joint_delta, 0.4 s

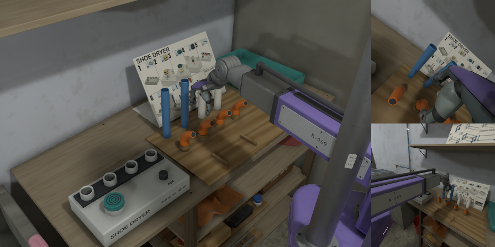R joints -48 92 115 3 -55 -4, 500 544 181, -1 0 -100, 62 79 0, 68, tips 15 6 122, 24 89 123, 6 89 123, -9 31 79, -18 32 70. Torso joints 706. Base. Camera -578 339 918, 78 19 -60, 23 -97 0

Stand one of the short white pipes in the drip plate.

R559504573512499472501i500499500m500500500r500500499l500500500
